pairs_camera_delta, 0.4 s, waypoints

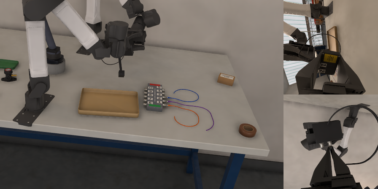R -83 -213 1360, -3 -50 86, -98 19 8, 8. L -102 -193 1415, -30 76 -57, 17 63 76, 49. Camera 693, 11 -85 -51

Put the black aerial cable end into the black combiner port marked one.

R: position x=-1 y=+1 z=+2 rotation rx=+2.6 ry=+9.1 rz=+10.2 grip=-5 | L: position x=+1 y=+0 z=+1 rotation rx=+0.1 ry=+0.1 rz=-0.4 grip=-5
